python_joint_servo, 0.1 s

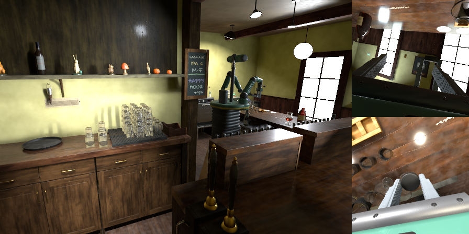R joints -7 40 9 60 -6 80 -145, 588 -80 288, 0 -1 -100, -34 -94 1, 42. L joints -42 10 -7 142 -1 -42 1, 481 -90 310, 77 -54 -34, 58 82 0, 110. Torso joints 906. Base. Camera -2281 -1974 732, 54 81 -24, 83 -55 1
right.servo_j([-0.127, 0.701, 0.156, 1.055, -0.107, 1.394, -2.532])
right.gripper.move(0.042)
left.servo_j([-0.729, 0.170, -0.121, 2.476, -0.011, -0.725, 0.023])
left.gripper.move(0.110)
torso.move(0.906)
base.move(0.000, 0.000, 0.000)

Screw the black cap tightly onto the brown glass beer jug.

right.servo_j([-0.108, 0.692, 0.157, 1.071, -0.101, 1.384, -2.549])
right.gripper.move(0.031)
left.servo_j([-0.749, 0.180, -0.114, 2.460, 0.029, -0.715, -0.004])
base.move(-0.001, -0.023, -0.005)
